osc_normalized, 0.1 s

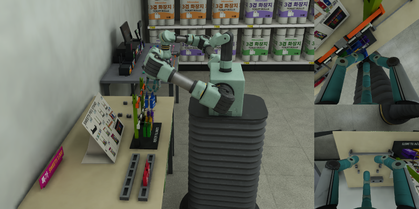R 423 -479 314, 4 5 -100, 44 90 6, 44, tips 0 -30 147, 26 15 147, -26 15 146. L 449 -146 306, 12 -16 -98, -7 -99 16, 16, tips 0 16 147, 14 -8 147, -13 -8 147. Base. Camera 118 1583 1052, 16 -89 -44, -99 -16 -3

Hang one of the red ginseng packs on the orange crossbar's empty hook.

[0.000, 0.000, 0.000, 0.000, 0.000, 0.000, 0.38, 0.000, 0.000, 0.000, 0.000, 0.000, 0.000, 0.000, 0.000, 0.000, -0.010, 0.013, -0.001, 0.054, -0.080, -0.054, 0.77, 0.000, 0.000, 0.000, 0.000, 0.000, 0.000, 0.000, 0.000, 0.000, 0.000, 0.000, 0.000]
